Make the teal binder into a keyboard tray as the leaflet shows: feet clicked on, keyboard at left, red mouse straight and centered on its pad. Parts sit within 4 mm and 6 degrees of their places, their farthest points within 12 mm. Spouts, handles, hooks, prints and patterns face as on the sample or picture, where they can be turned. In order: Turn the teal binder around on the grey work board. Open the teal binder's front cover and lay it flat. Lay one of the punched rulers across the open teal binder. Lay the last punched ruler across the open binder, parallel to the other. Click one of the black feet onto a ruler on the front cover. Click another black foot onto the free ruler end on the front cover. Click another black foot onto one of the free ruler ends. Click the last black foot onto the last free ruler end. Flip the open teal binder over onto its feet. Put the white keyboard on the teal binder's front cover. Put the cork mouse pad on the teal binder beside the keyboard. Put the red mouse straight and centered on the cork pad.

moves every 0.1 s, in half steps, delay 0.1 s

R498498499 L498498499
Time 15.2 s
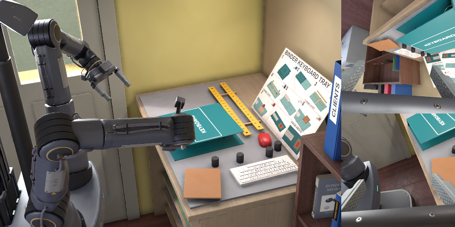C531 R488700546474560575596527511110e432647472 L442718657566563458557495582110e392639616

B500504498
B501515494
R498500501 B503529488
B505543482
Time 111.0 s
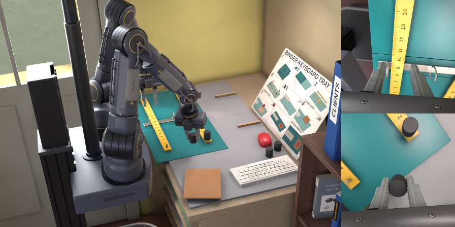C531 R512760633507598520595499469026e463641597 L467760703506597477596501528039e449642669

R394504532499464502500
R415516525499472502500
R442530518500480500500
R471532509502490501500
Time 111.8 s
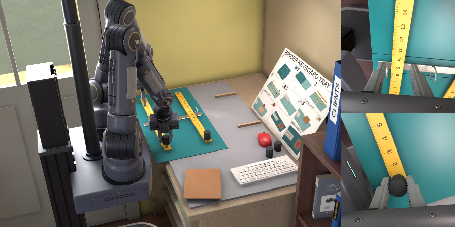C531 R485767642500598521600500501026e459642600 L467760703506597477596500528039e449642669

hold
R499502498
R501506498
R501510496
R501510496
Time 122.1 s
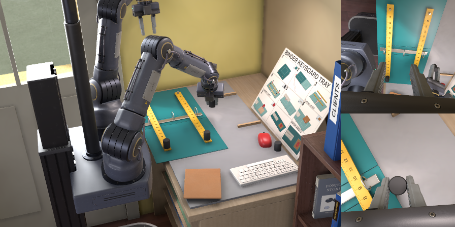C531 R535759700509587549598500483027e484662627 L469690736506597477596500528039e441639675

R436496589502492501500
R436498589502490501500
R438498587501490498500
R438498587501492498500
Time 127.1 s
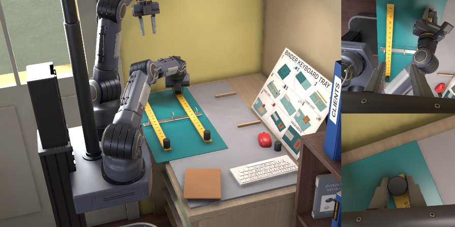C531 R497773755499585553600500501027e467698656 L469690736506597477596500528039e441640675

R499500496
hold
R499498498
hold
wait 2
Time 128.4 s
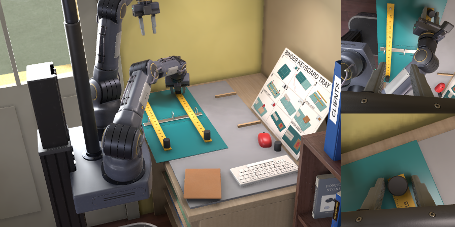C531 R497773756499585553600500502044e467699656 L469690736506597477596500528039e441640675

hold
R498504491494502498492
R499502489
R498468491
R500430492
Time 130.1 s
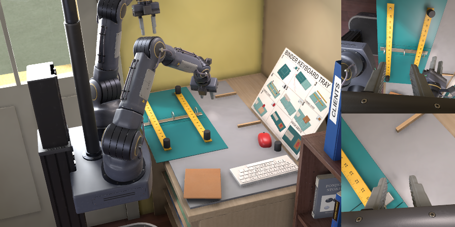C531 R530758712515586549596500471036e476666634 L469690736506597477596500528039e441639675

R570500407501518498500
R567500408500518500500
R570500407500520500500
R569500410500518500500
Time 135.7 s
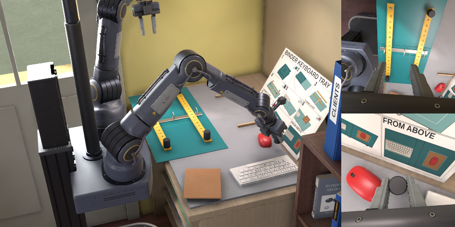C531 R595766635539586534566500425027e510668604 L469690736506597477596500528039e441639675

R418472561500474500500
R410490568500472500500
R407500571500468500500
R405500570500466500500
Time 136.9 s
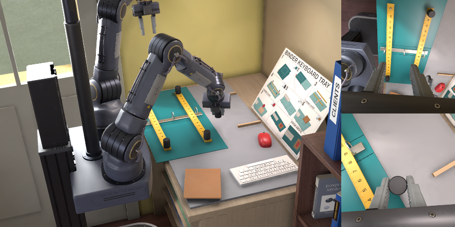C531 R537759680508586551599499486027e491656609 L469690736506597477596500528039e441639675

R406500567502466501500
R406498568499464502500
R408496567499464502500
R406498567500464500500
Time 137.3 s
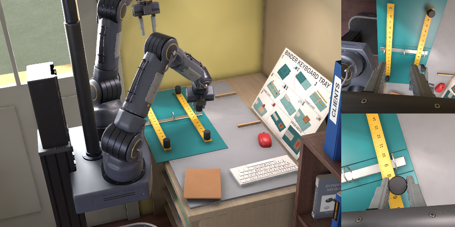C531 R520759693496586551600500508027e488657616 L469690736506597477596500528039e441639675

R406500567502466501500
R404498566502466501500
R406498567500466500500
R409498565500468500500
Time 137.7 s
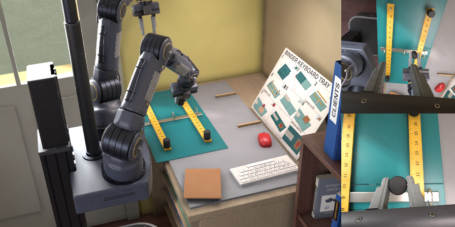C531 R497760710481586547593500537027e483660624 L469690736506597477596500528039e441639675

R409498565502468501500
R409498565502468501500
R409498565500468500500
R407498565500468500500
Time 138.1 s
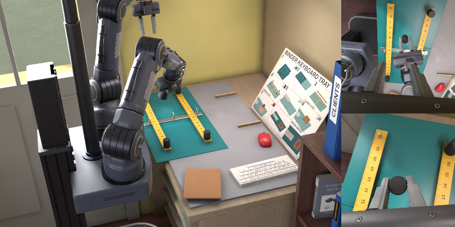C531 R478760725470586541581500558027e477667635 L469690736506597477596500528039e441639675

R409498565502470501500
R414502562502472501500
R429516550502478501500
R450528532502486501500
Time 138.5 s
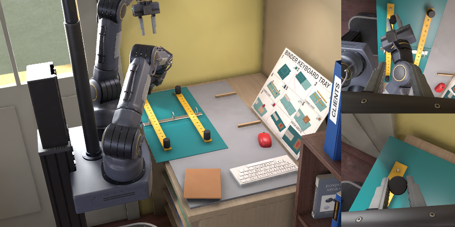C531 R461760737462586535568501573027e469678646 L469690736506597477596500528039e441640675

R473530516502492501500
R490524506
R500512500500500500500
hold
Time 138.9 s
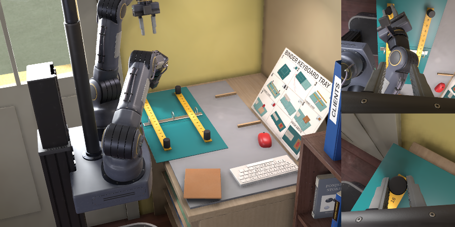C531 R454766742460586532563500578027e467686651 L469690736506597477596500528039e441640675

hold
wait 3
R499498496
hold
hold
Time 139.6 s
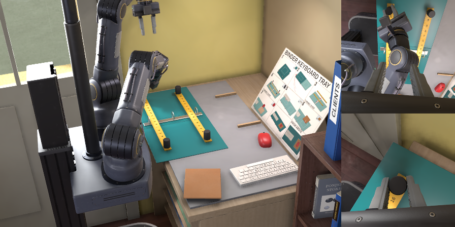C531 R455767742460586532563500577027e467686651 L469690736506597477596500528039e441640675

hold
R501500498
R500504500
R499508502
R499510502
R500510500
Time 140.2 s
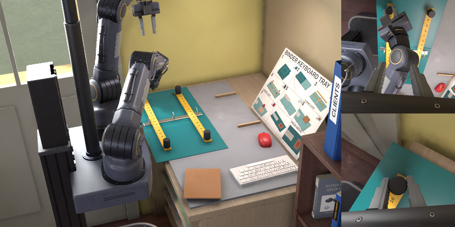C531 R455768743460586532563500577027e467687652 L469690736506597477596500528039e441640675

R501512498
R499510498
R499510498
R499510498
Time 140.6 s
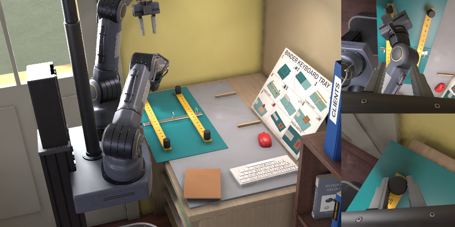C531 R455770743460586532563501577027e468689653 L469690736506597477596500528039e441640675

R499514498
R499518498
R499524498
R499528498
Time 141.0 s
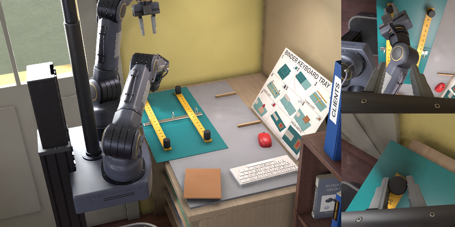C531 R455770743460585533563500578027e468689653 L469690736506597477596500528039e441639675

R499532498
R499536498
R499540498
R499546496
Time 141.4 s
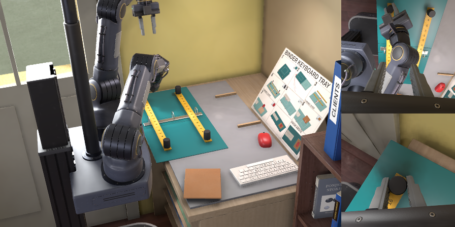C531 R455771743459585533563500578027e468690653 L469690736506597477596500528039e441639675

R499550496
R499550496
R499546496
hold
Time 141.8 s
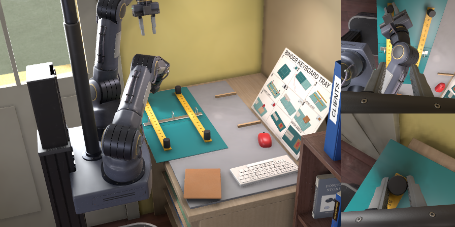C531 R455772743459585534563500577028e469691653 L469690736506597477596500528039e441639675

hold
R500500500500500500500
hold
hold
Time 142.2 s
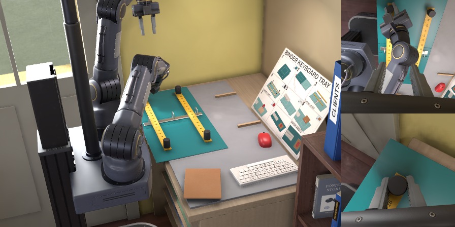C531 R455773743459585534563500577027e469691653 L469690736506597477596500528039e441640675

hold
hold
R499498498
hold
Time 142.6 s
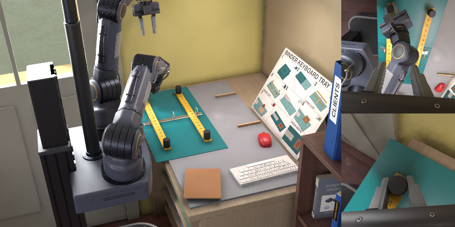C531 R455773744459585534563500577027e469691653 L469690736506597477596500528039e441640675

hold
hold
R499498498500500500517
hold
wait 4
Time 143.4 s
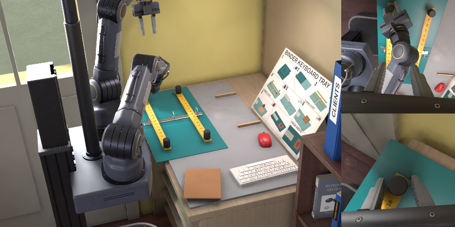C531 R455773744459585534563500577044e469691653 L469690736506597477596500528039e441639675

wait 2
R499508496499500498500
R498510491497500497500
R498484493
R499450496
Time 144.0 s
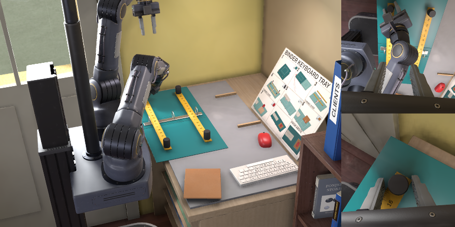C531 R455774743460586533563500577044e468691653 L469690736506597477596500528039e441640675

R499430498
R499432498
R499446498
R499466498
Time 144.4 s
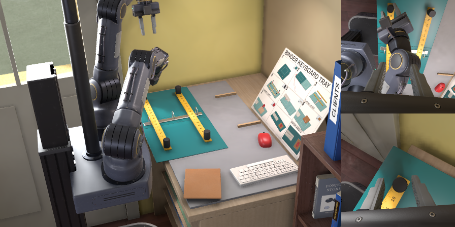C531 R455762743460586533563500577044e467685651 L469690736506597477596500528039e441640675

R499484498
hold
hold
hold
B494498500
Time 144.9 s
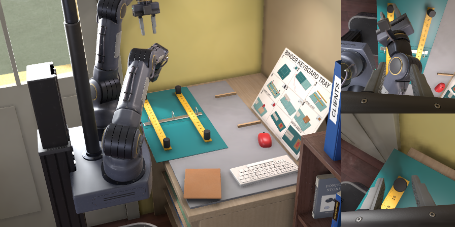C531 R455758743460586532563500577044e467683650 L469690736506597477596500528039e441640675

B484495500
B473492501
B463489501
B453485501
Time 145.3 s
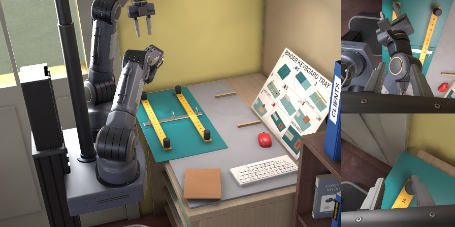C531 R448758739460586532563501577044e462683647 L462690732506597477596501528039e436639671

B446483501
B441481502
B438481502
B436480502
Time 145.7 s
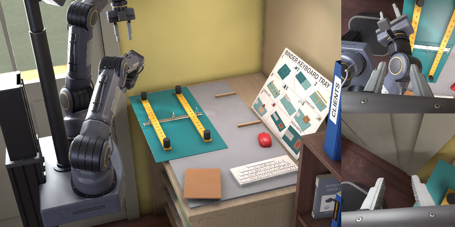C531 R430758727460586532563500578044e442683634 L444690720506597477596500528039e416639659

B438481501
B439481501
B446484501
B453486502
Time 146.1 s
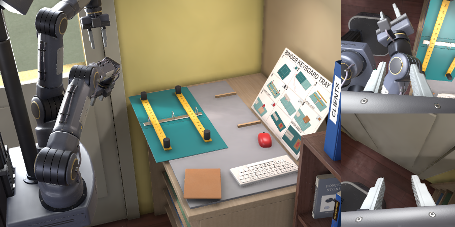C531 R403758710460586532563500578044e418683619 L417690703507597477596500529039e393640644

B462488501
B471491501
B482494500
hold
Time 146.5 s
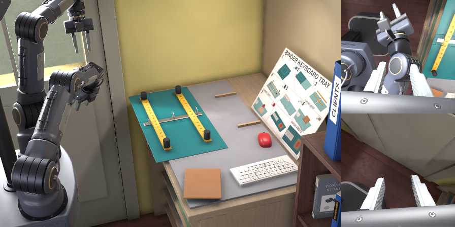C531 R389758702460586532562500578044e403683610 L403690695507597477596500529039e377640634

hold
hold
hold
hold
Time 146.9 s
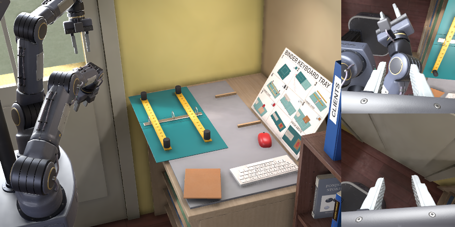C531 R389758701459586532562501578044e402683609 L404690695506597477596501529039e376640633

R505492489502502501500 L501498504506498500491
R518488480502504501500 L507498514512494501500
R534476465504506501500 L511496528520488503500
R548466451503508503500 L515494539526486503500
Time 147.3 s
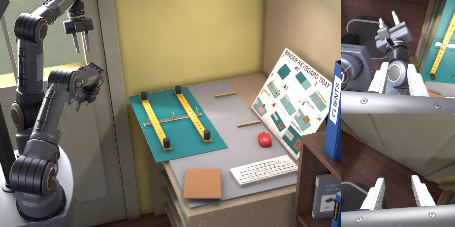C531 R391756699460585534564500577044e403681607 L404690697507598483595499532030e377640632

R559456439505512503500 L517494546530484504500
R567454433505512503500 L519496546532484504500
R568452431505512503500 L521498547534484503500
R568452431505514503500 L521502545535486501500
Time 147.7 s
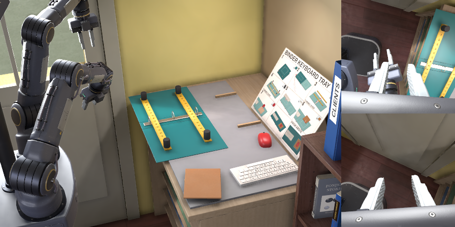C531 R405747686461583540570499571044e411667595 L409690707504600505590494542030e383641630

R567452433505514503500 L520506542535490499500
R570452429505512503500 L522510543536492497500
R568454431505512503500 L527516538536496495500
R570452431505514503500 L528522536537498493500
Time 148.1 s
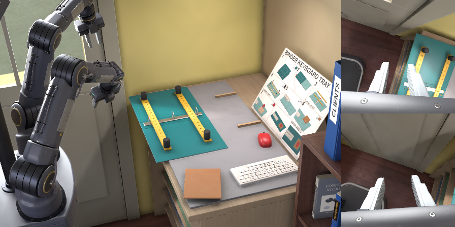C531 R419737671463580548577498564044e417657579 L414692717504595531587481546030e390644624

R567452433505512503500 L528530528536502491500
R568452431505512503500 L531540525535506486500
R568452429505514503500 L535550515531512483500
R567454433505514503500 L533554507526514480500
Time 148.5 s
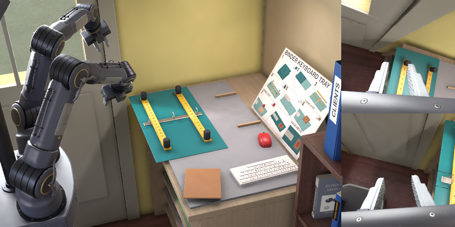C531 R434728657466576555583497556044e421650563 L421699724512584553586464537030e394647617

R570452431505512503500 L532562498523518475500
R570452431505512503500 L529566491519520474500
R567452433505512503500 L527566484515520473500
R567452433507514504500 L526568480511520472500
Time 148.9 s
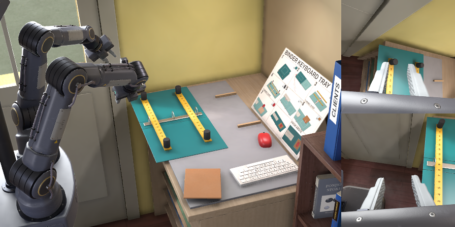C531 R449717642469573561588497547044e422647550 L428713723534571562581445519030e385643617

R567454433507514504500 L523566477508518471500
R569454433505512503500 L521566476506518470500e366502666
R569452433505512503500 L522566473504518468500
R567454435505512503500 L522566471502518468500
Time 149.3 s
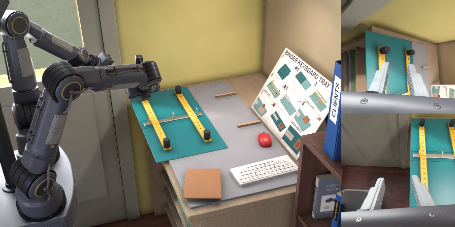C531 R464707628474569567592498538044e423646539 L433728719556558560569428505030e358639644

R567454433505514503500 L521564466502520469500
R570454431505514503500 L519562466500518469500
R570452431505512503500 L516560463498516467500
R567452433505512503500 L513560464496516466500
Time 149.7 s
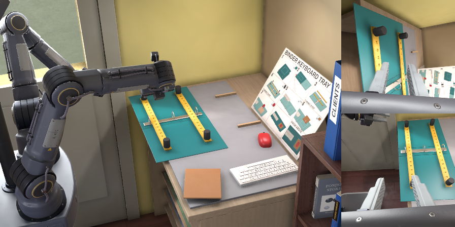C531 R477699615479566572595499530044e424646533 L437740712573544552553415497030e346652677

R562458438505512503500 L513560464496516468500e459654619
R554462444506512502500 L514562462496516468500e462666600
R537474460504508501500 L512558462494516467500e465670571
R524482473504504501500 L510558461492514467500e452682549
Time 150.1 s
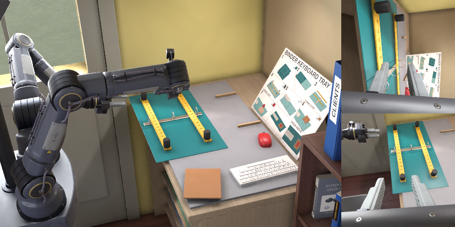C531 R491690602484563576598500521044e427648530 L440753705587526541531405495030e337684704

R509492488 L510558461492514467500e454680525
R501496496e504502501 L510554463494514469500e466656505
Re498498506 L506540470496512476500
L504526478498508485500
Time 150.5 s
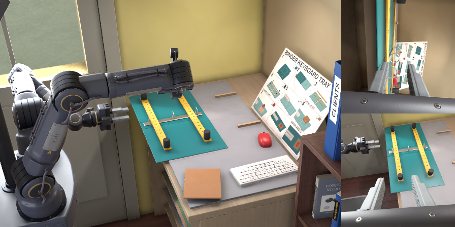C531 R494687599485561577598500520044e428649529 L443767697595504530505400499030e328721710

L501512488
R499500498
L499498498
hold
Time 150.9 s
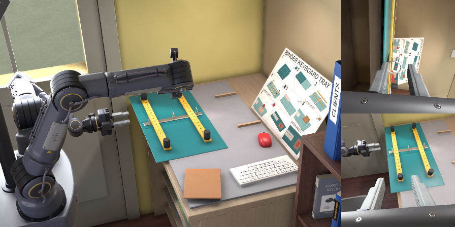C531 R494688599485562577598500520044e428649530 L443770695596500528500400500030e327730709

hold
L506506502
L517518505
L533532509501502498500
L544538514
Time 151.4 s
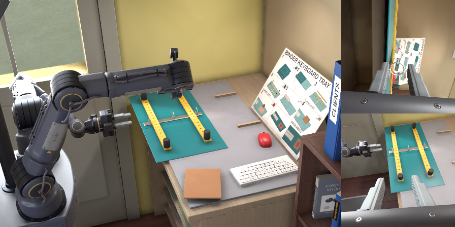C531 R494688599485562577598500520044e428649530 L446772695596500528500400500030e328732710

L550526515e551528511
L550508513
L541498511
L527498507
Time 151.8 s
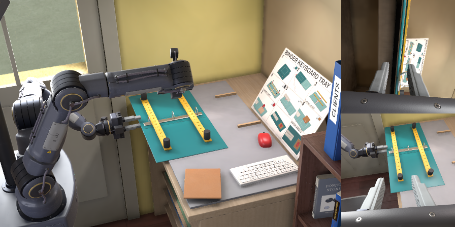C531 R494688599485562577598500520044e428649530 L457777699596499527500400500030e338738712

L514498504
hold
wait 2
L499498498500500500470
hold
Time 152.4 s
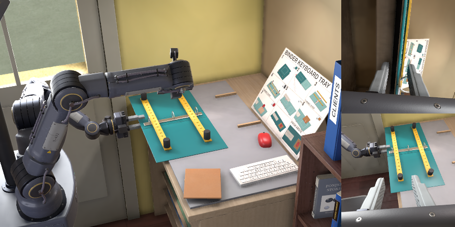C531 R494687599485562577598500520044e428649530 L459777700596500527500400500030e341739712

hold
hold
hold
hold
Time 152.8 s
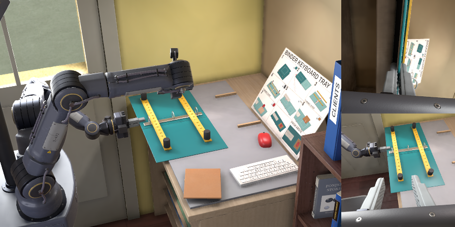C531 R494688599485562577598500520044e428649530 L459777699596500527500400500003e341739712

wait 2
L498484499504500501500
L498468499510500503500
L499444498518500503500e508452508
L501426496525500500500e510436511
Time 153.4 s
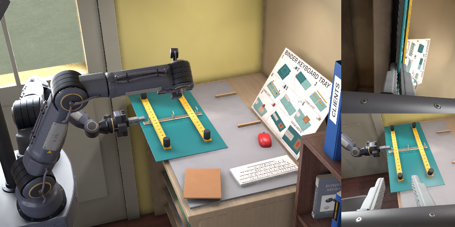C531 R494688599485562577598500520044e428649530 L459776700596501527502400499003e341736713

L501404496531500502500e510418509
L501390496536502505500e510394501
L502386494538502506500e515386491
L504390493538502506500e515386481
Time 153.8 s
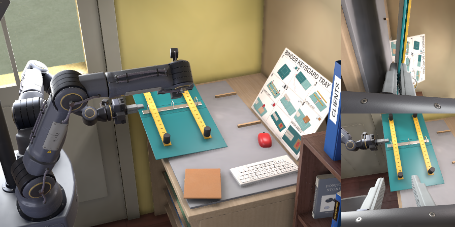C531 R494688599485562577598500520044e428649530 L459757699596502527508403479003e343716714

L504392493540500504500e515386473
L504396493540500504500e512388464
L504400493540500504500e508390453
L504404491540500506500e506396444
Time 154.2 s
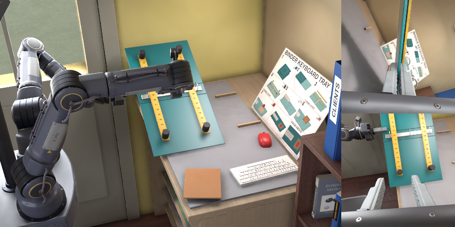C531 R494687599485562577598500520044e428648530 L460738698596502527514411457003e346689708

L504408491540500504500e506404437
L504412491540500504500
L504418491540500504500
L504422491540500504500
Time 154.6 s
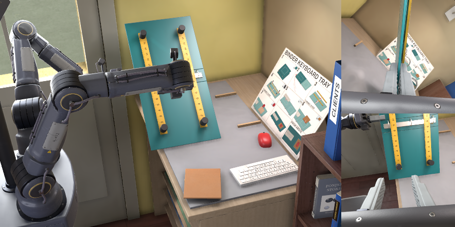C531 R494688599485562577598500520044e428649530 L462717696596502527521430432003e346665693

L505430489540500504500
L505436489538500506500e515450427
L505446487538500506500e515458436
L505450489540500506500e515470442
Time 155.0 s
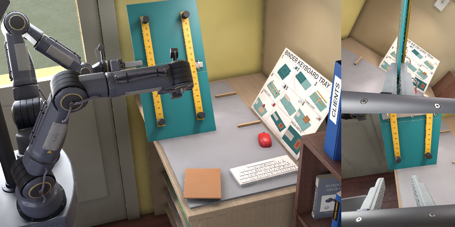C531 R494688599485562577598500520044e428648530 L463703694596502527524453415003e347651675

L505458489540500506500e511480457
L505466489538500506500e511486468
L505474487538500506500e506494483
L505480487538500506500e502500499
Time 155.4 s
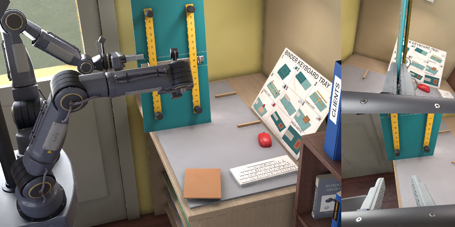C531 R494687599485562577598500520044e428648530 L465696692596502527526481405003e350644663

L505488487540500506500e500506515
L505494489538498504500e499512529
L505504489536498503500e500518541
L505510487538500506500e502522548
